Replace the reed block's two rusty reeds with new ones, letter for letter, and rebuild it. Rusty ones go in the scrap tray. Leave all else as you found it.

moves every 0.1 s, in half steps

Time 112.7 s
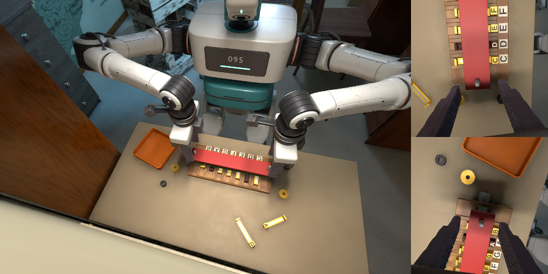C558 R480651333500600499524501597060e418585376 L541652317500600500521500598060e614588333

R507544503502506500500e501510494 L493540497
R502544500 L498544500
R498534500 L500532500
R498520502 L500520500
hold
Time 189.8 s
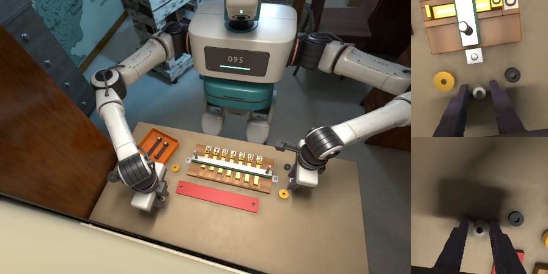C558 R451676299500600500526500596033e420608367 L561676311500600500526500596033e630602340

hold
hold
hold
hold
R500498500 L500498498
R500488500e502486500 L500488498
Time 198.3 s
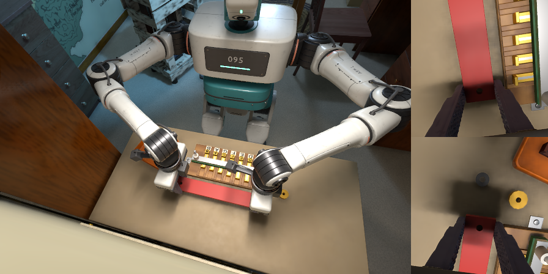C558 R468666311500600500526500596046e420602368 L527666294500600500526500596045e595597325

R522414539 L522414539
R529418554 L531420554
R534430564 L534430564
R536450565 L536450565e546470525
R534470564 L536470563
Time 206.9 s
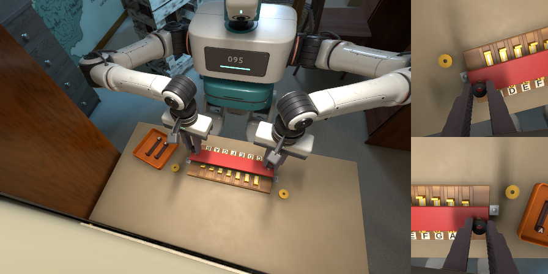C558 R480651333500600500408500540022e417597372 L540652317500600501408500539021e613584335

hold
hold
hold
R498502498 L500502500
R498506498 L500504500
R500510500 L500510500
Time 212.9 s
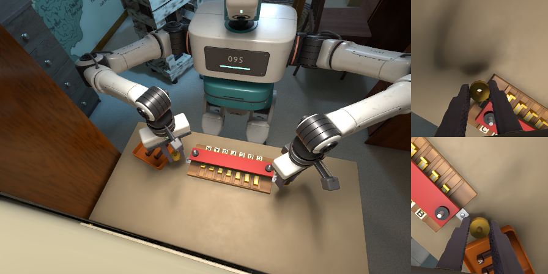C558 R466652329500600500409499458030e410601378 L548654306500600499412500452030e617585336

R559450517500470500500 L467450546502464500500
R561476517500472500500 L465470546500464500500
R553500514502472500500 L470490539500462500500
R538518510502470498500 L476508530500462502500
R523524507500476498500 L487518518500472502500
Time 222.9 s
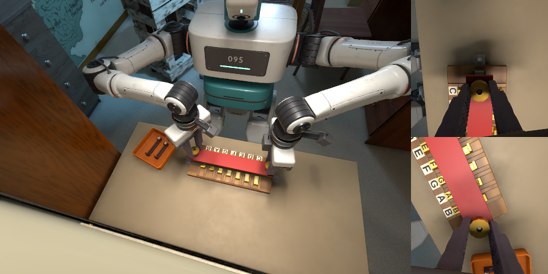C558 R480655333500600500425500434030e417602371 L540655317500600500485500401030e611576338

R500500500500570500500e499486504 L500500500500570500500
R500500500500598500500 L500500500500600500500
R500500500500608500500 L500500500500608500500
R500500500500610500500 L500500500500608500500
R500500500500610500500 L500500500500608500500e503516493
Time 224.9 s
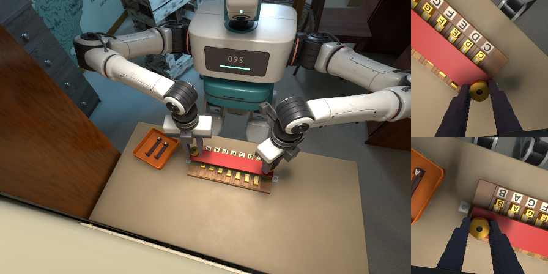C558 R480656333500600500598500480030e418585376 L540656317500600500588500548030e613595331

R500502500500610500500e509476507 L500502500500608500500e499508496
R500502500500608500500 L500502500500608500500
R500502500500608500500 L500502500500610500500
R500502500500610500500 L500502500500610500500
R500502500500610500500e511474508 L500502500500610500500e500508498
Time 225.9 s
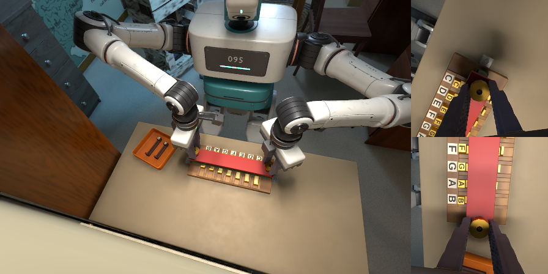C558 R480656333500600500464500407030e423573379 L540656317500600500533500406030e613601329

hold
hold
R500502500500498500511 L500502500500500500511
hold
hold
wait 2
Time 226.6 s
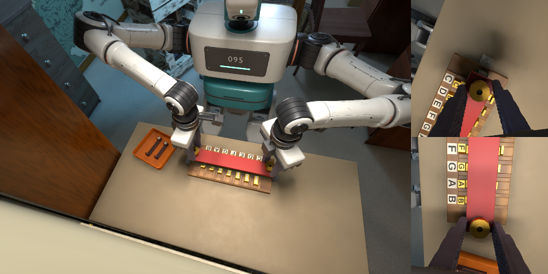C558 R480656333500600500464500407041e423573379 L540656317500600500533500405041e613601329

hold
R500498500500476500500 L500500500500474500500
R500500500500432500500 L500500500500430500500e503486504
R500500498500400500500 L500498500500400500500
R500500500500392500500 L500498500500392500500
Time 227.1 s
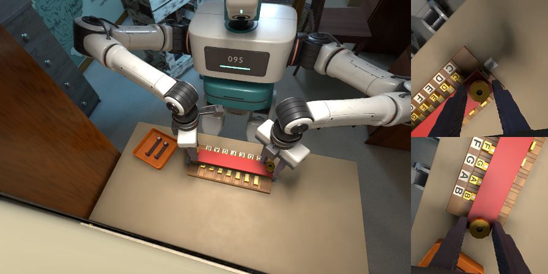C558 R480656333500600500508500400041e421577378 L540656317500600500571500429041e613599330

R500500500500392500500e491520493 L500500500500392500500
R500500500500390500500 L500502500500390500500
R500500500500390500500 L500500500500390500500e501486504
R500500500500392500500 L500500500500392500500
R500500500500392500500 L500500500500392500500
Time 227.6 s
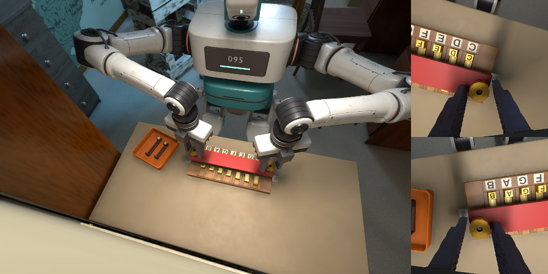C558 R480656333500600500590500456041e419583376 L540656317500600500597500525041e613596330

R500500500500390500500 L500500500500390500500e505486505
R500500500500390500500 L498500500500390502500
R500500500500392500500e495514497 L498500500500392500500
R500502500500392500500 L500500500500392500500
R500500500500390500500 L500500500500390500500e501484506
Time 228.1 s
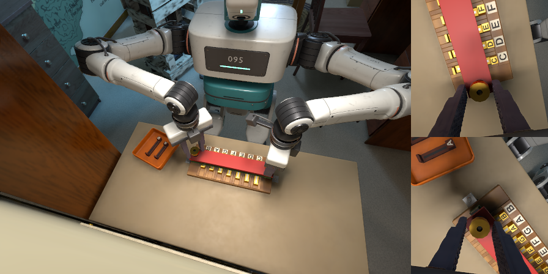C558 R480656333500600500589500546041e418589375 L540656317500600500538500593041e613593331

R500500500500390500500 L500500500500390500500
R500500500500392500500 L500498500500392500500
R500500500502392500500 L500498500498392500500
R500500500500390500500e499512496 L500500500500390500500e499480506
R500500500500390500500 L500500500500390500500
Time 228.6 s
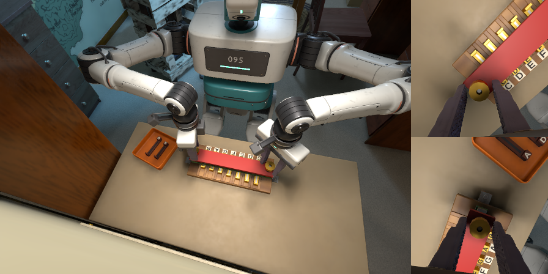C558 R480656333500600500494500600041e417594373 L540656317500600500431500573041e613588333

R500500500500390500500 L500500500500392500500
R500502500500392500500 L500500500500392500500
R500500500500392500500 L500500500500390500500e495480507
R500500500500390500500 L500500500500390500500
R500500500500390500500e503508495 L500500500500392500500
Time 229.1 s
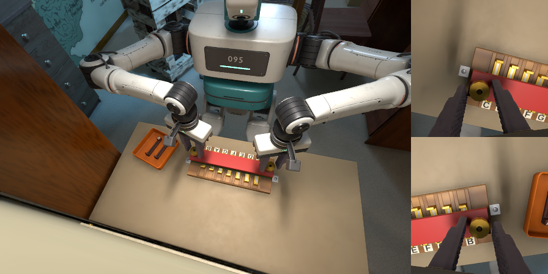C558 R480656333500600500411500546041e416598372 L540656317500600500403500478041e613584335

R500500500500392500500 L500500500500392500500
R500500500500392500500 L500500500500390500500
R500500500500390500500 L500500500500390500500e493476509
R500500500500390500500 L500500500500392500500
R500500500498416500500 L500500500500416500500
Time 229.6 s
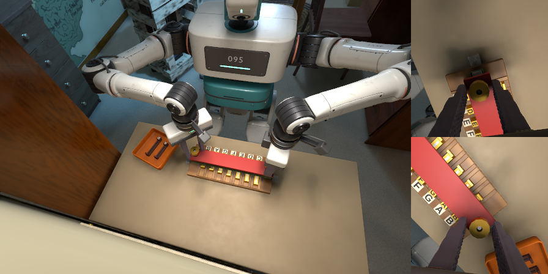C558 R480656333500600500415500447041e417602371 L540656317500600500470500405041e612578337

R500500500500460500500 L502500500500460500500
L500500500500490500500
hold
hold
hold
R500500500498500500460 L500500500500500500460
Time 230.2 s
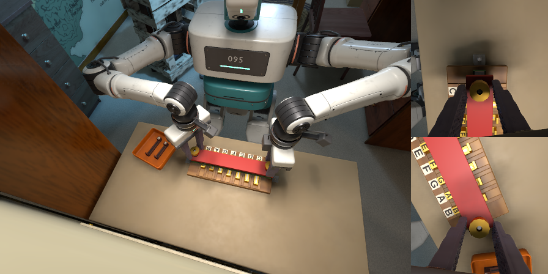C558 R480656333500600500426500433041e417602371 L540656317500600500487500401041e611577337

hold
R500500500500500500500
hold
hold
hold
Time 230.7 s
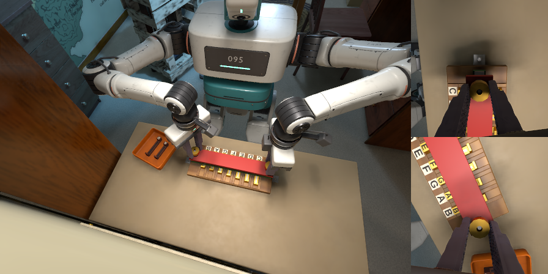C558 R480656333500600500426500432030e417602371 L540656317500600500487500401030e611577337

R500500500500508500500 L500500500500508500500
R500500500500546500500 L500500500500546500500
R500500500500588500500e502486502 L500500500500588500500
R500502500500606500500 L500500500500606500500
R500502500500608500500 L500500500500608500500e503516493
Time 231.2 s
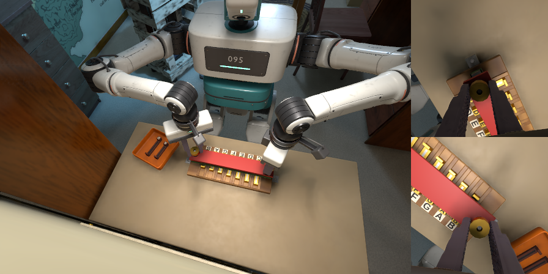C558 R480656333500600500402500481030e416600371 L540656317500600500437500422030e612581336

R500502500502608500500 L500500500500608500500
R500502500500610500500e501482504 L500500500500610500500
R500502500500610500500 L500500500500610500500
R500502500500610500500 L500500500500610500500
R500502500500610500500 L500500500500610500500e501514496
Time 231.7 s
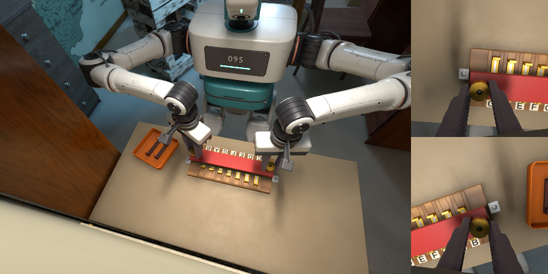C558 R480656333500600500434500575030e417596372 L540656317500600500401500515030e613586334

R500502500500608500500 L500500500500608500500
R500502500500608500500e501482506 L500500500500608500500
R500502500500610500500 L500500500500610500500
R500502500500610500500 L500500500500610500500
R500502500500608500500 L500500500500608500500e501510496
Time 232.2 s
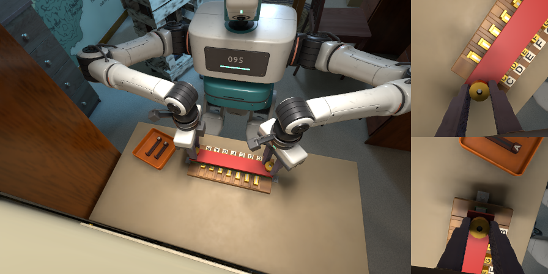C558 R480656333500600500531500595030e417592373 L540656317500600500462500593030e613591332

R500502500500608500500 L500500500500608500500
R500502500500610500500 L500500500500610500500
R500502500500610500500e503478508 L500500500500610500500
R500502500500610500500 L500500500500610500500
R500502500500610500500 L500500500500610500500e500508498
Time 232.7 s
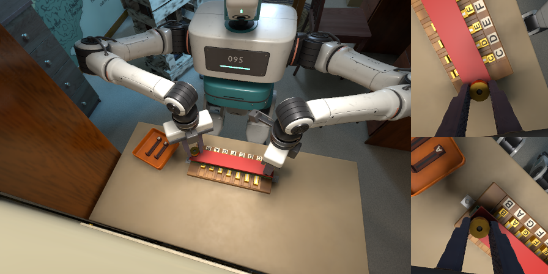C558 R480656333500600500598500521030e418587375 L540656317500600500561500579030e613594331

R500502500500608500500 L500500500500610500500
R500502500500608500500 L500500500500608500500
R500502500500610500500e507476507 L500500500500608500500
R500502500500610500500 L500500500500610500500
R500502500500608500500 L500500500500610500500e500508498
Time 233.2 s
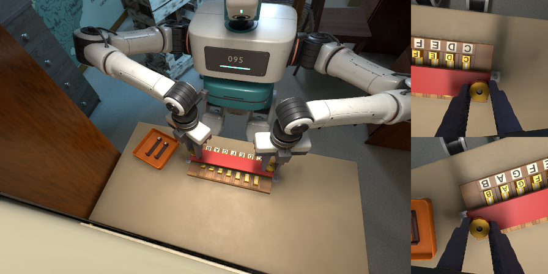C558 R480656333500600500568500427030e419581377 L540656317500600500599500488030e613598330

R500502500500608500500 L500502500500610500500
R500502500500610500500 L500502500500610500500
R500502500500610500500 L500502500500608500500
R500502500500602500500e515472508 L500502500500600500500e500506498
R500502500500562500500 L500502500500564500500
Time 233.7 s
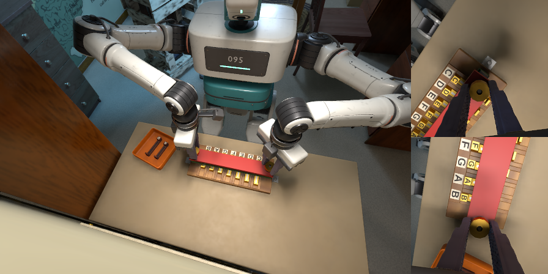C558 R480656333500600500474500404030e422575379 L540656317500600500542500409030e613600329

R500502500500522500500
hold
L500500500500500500500
hold
R500502500500498500511 L500500500500500500511
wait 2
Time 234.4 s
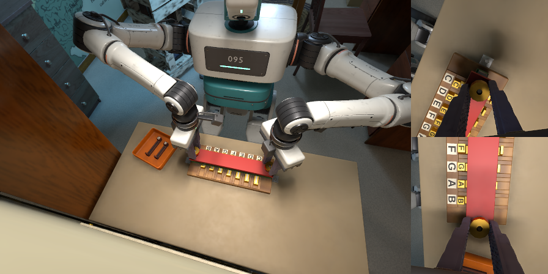C558 R480656333500600500464500407031e423574379 L540656317500600500533500406030e613600329

hold
hold
hold
R500500500500492500500 L500500500500492500500
R500500500500454500500 L500502500500454500500
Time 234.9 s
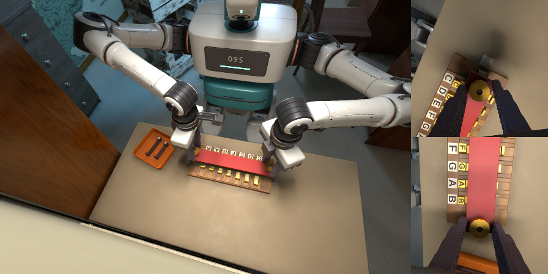C558 R480656333500600500467500406041e423574379 L540656317500600500535500406041e613600329

R500500498500414500500 L500502500500412500500
R500500500500394500500 L500500500500394500500e501484504
R500500500500390500500 L500500500500392500500
R500500500500390500500 L500498500500392500500
R500500500500392500500 L500500500500390500500
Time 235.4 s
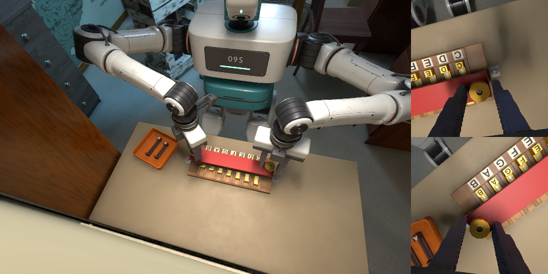C558 R480656333500600500557500418041e420581377 L540656317500600500596500473041e613598330

R500500500500392500500e493518495 L500500500500390500500
R500500500500390500500 L500500500500392502500
R500500500500390500500 L500500500500392502500e503484506
R502500500500392500500 L500500500500390500500
R500500500500392500500 L500498500500390500500
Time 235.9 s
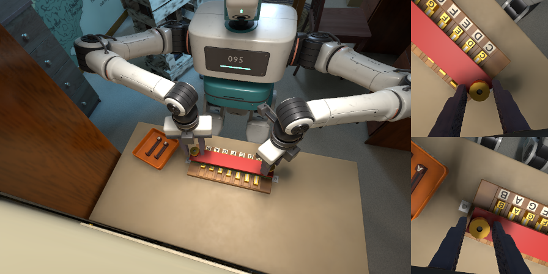C558 R480656333500600500600500497041e418587375 L540656317500600500579500562041e613594331

R500500500500390498500 L500500500500390500500
R500500500500390498500e495514497 L500500500500392500500e501484506
R500500500500392500500 L500500500500392500500
R500500500500392500500 L500500500500390500500
R500500500500390500500 L500500500500390500500e499484506
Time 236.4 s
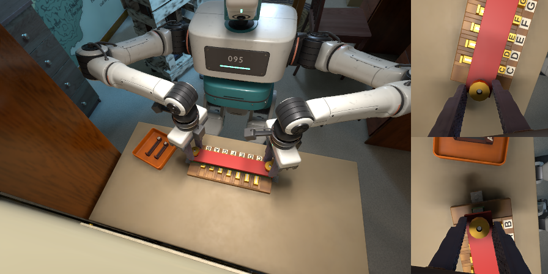C558 R480656333500600500545500589041e417592374 L540656317500600500476500597041e613591332

R498500500500390500500 L500500500500392500500
R500500500500392500500 L500500500500392500500
R500500500500392500500e499510496 L500500500500390500500
R500502500500390500500 L500500500500390500500
R500500500500390500500 L500500500498392500500e497478509
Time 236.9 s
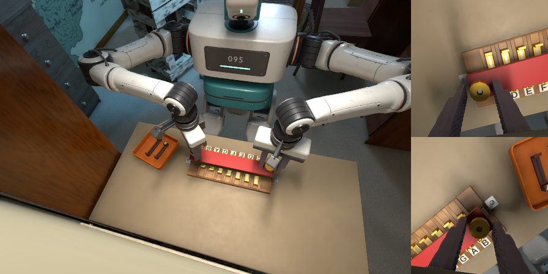C558 R480656333500600500445500584041e417596372 L540656317500600500404500529041e613587333

R500500500500392500500 L500500500498392500500
R500498500500392500500 L500498500500390500500
R500500500500390500500e503508495 L500500500500390500500
R500500500500390500500 L500500500500392500500
R500500500500392500500 L500498500500392500500e493478509
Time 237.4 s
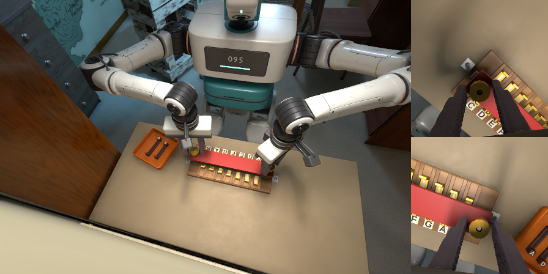C558 R480656333500600500400500495041e416600372 L540656317500600499426500432041e612582336

R500502500500392500500 L500500500500390500500
R500500500500398500500 L500500500500398500500
R500500500500436500500 L500500500500438500500
L500500500500478500500
hold
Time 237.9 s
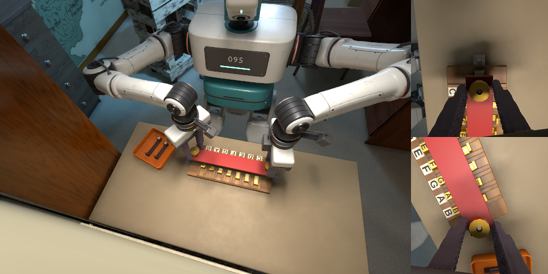C558 R480656333500600500426500432041e417603371 L540656317500600500488500401041e611578337

hold
hold
hold
R500500500500500500460 L500500500500500500460
hold
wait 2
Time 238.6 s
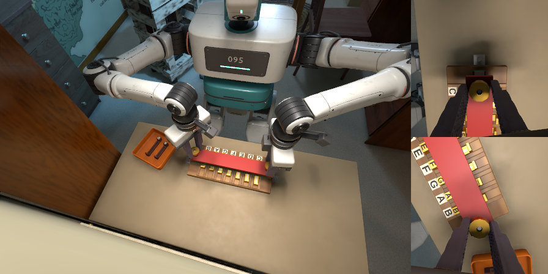C558 R480656333500600500426500433030e417603371 L540656317500600500488500401030e611578337

hold
hold
R500500500500524500500 L500500500500526500500
R500500500500568500500e500488502 L500500500500570500500
R500500500500598500500 L500500500500598500500
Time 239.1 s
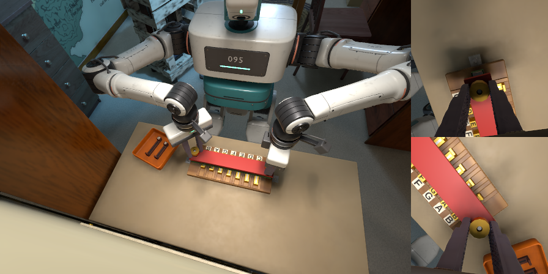C558 R480656333500600500408500461030e417602371 L540656317500600500455500411030e612579336

R500500500500608502500 L500500500500608500500e503516493
R500500500500610502500 L500500500500610500500
R500500500500610502500 L500500500500610500500
R500500500500610502500e501480504 L500500500500608500500
R500500500500610502500 L500500500500608500500
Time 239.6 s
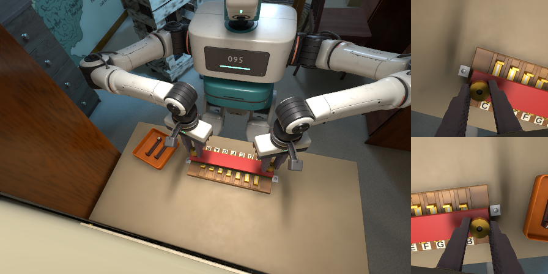C558 R480656333500600500420500560030e416598372 L540656317500600500400500493030e613585334

R500500500500608502500 L500500500500610500500
R500500500500608502500 L500500500500610498500e499514494
R500500500500610500500 L500500500500610498500
R500500500502610500500e503480504 L500500500500610500500e499510496
R500500500502608500500 L500500500500608500500
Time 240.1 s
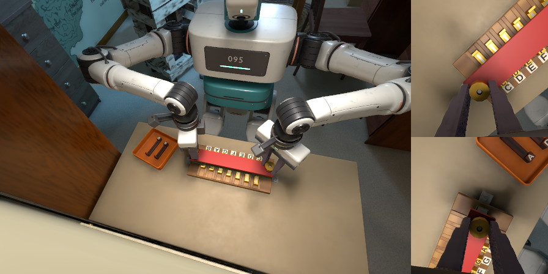C558 R480656333500600500511500599030e417594373 L540656317499600500444500583030e614589333

R500500500502608500500 L500500500500608500500
R500500500502610500500 L500500500500610500500
R500500500502610500500 L500502500500610500500e499512496
R500500500502610500500 L500502500500608500500
R500500500502610500500e503478508 L500502500500608500500
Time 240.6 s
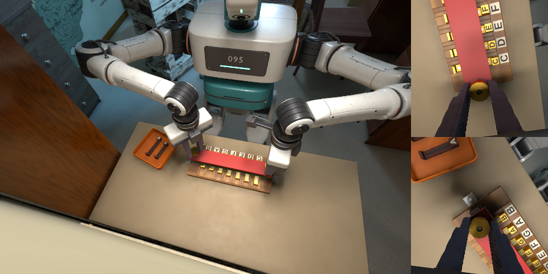C558 R480656333500600500591500541030e417590374 L540656317500600500543500590030e614593331

R500500500500610500500 L500502500500610500500
R500500500500610500500 L500502500500610500500e497510496
R500500500500608498500 L500502500500610500500
R500500500500608498500 L500502500500610500500
R500500500500610500500 L500502500500610500500
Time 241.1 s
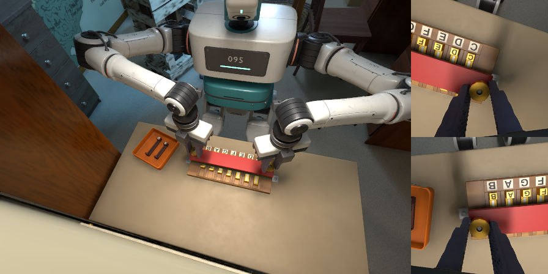C558 R480656333500600500582500442030e419584376 L540656317500600500600500509030e613597330

R500500500500610500500e507474509 L500502500500608500500e502508498
R500500500500608500500 L500502500500608500500
R500502500500608500500 L500502500500610500500
R500502500500610500500 L500502500500610500500
R500502500500610500500 L500502500500610500500e500508498
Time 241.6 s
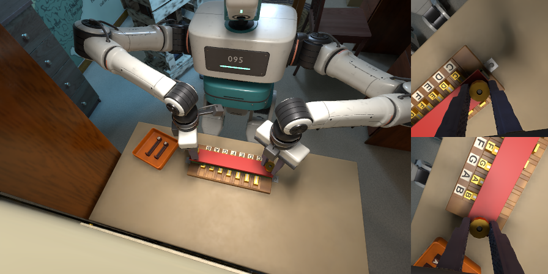C558 R480656333500600500492500400030e421578378 L540656317500600500558500419030e613600329

R500502500500584500500 L500502500500584500500
R500502500500540500500 L500502500500540500500
hold
hold
R500500500500500500510 L500502500500500500510
hold
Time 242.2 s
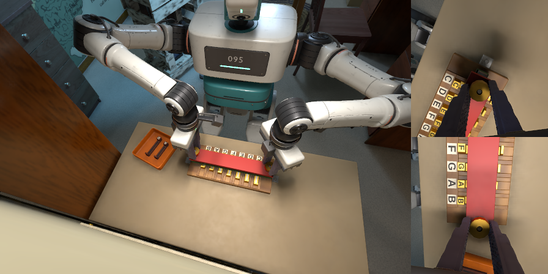C558 R480656333500600500464500407030e422575379 L540656317500600500533500405030e613601329

hold
hold
R500500500500492500500 L500498500500492500500
R500500500500452500500 L500498500500452500500
R500500500500412500500e491516495 L500500500500412500500
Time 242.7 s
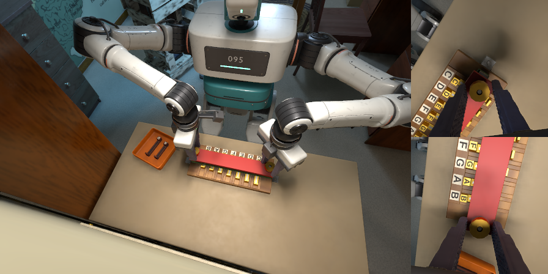C558 R480656333500600500488500401040e422576378 L540656317500600500555500416040e613600329

R500500498498394500500 L500500500500394500500
R500500500500392500500 L500500500500392500500e503488504
R500500500500392500500 L500500500500390502500
R500500500500390500500 L500500500500390500500
R500500500500390500500 L500500500500392500500e501484504
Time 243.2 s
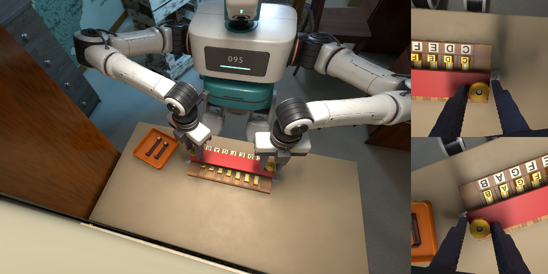C558 R480656333500600500579500439040e419583376 L540657317500600500600500504040e613598330

R500500500500392500500 L500500500500392500500
R500500500500392500500e493516497 L500500500500390500500
R500502500500390500500 L500500500500390500500
R500500500500390500500 L500498500500392500500
R500500500500392500500 L500500500500392500500e503484506
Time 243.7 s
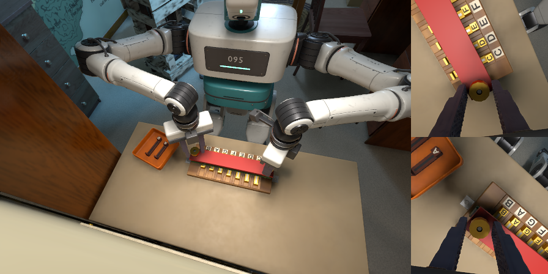C558 R480656333500600500596500527040e418588375 L540656317500600500556500583040e613595331

R500500500500392500500 L500500500500390500500
R500500500500390500500 L498500500498390500500
R500500500502390500500e497514496 L500500500498390500500
R500500500500392500500 L500500500500392500500
R500500500500392500500 L500500500500392500500e499482506
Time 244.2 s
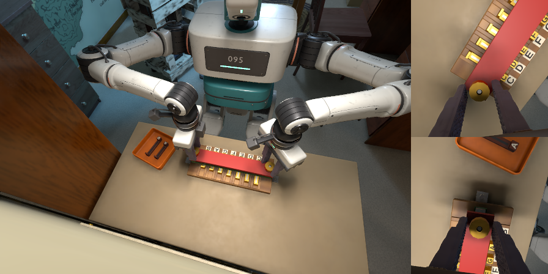C558 R480656333500600500515500599040e417593373 L540656317500600500448500585040e613591332

R500502500500390500500 L500500500500390500500
R500500500500390500500 L500498500500390500500
R500500500500392500500e499510496 L500500500500392500500e499482506
R500500500500392500500 L500500500500392500500
R500500500500390500500 L500500500498390500500
